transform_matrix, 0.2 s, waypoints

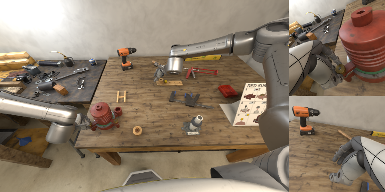R 710 -170 203, 15 39 -91, 93 -36 0, 31, tips 15 27 134, 25 74 136, 7 74 135, -11 43 71. L 465 293 85, 8 -14 -99, -93 -37 -3, 9, tips 16 -34 132, 26 -74 137, 5 -44 125, -11 -47 60. Base. Camera 133 -8 689, 65 -9 -76, -14 -99 0
right matrix: 0.325 0.933 0.152 0.710 0.848 -0.359 0.390 -0.170 0.418 0.002 -0.908 0.203; gripper: 0.031; thumb: 0.015 0.027 0.134; index: 0.025 0.074 0.136; middle: 0.007 0.074 0.135; ring: -0.011 0.043 0.071
left matrix: 0.366 -0.927 0.083 0.465 -0.917 -0.375 -0.137 0.293 0.158 -0.026 -0.987 0.085; gripper: 0.009; thumb: 0.016 -0.034 0.132; index: 0.026 -0.074 0.137; middle: 0.005 -0.044 0.125; ring: -0.011 -0.047 0.060
base: 0.000 0.000 0.000

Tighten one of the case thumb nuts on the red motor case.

right matrix: 0.325 0.933 0.152 0.710 0.847 -0.359 0.391 -0.171 0.419 0.001 -0.908 0.202; thumb: 0.015 0.026 0.134; index: 0.026 0.074 0.136; middle: 0.007 0.075 0.135
left matrix: 0.366 -0.927 0.084 0.466 -0.917 -0.375 -0.138 0.291 0.160 -0.026 -0.987 0.085; gripper: 0.024; thumb: 0.014 -0.027 0.133; index: 0.025 -0.078 0.136; middle: 0.005 -0.067 0.132; ring: -0.011 -0.045 0.065
